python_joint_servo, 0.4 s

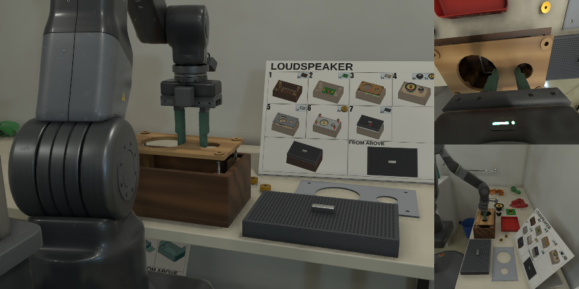R joints -12 26 101 0 53 13, 469 23 139, 0 0 -100, 0 -100 0, 36. Torso joints 411. Base. Camera -392 -328 381, 91 32 -26, 32 -95 -1
arm.servo_j([-0.215, 0.458, 1.757, 0.002, 0.924, 0.219])
arm.gripper.move(0.036)
torso.move(0.411)
base.move(0.000, 0.000, 0.000)

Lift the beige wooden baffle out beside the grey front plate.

arm.servo_j([-0.034, 0.490, 1.639, 0.003, 1.012, 0.037])
arm.gripper.move(0.000)
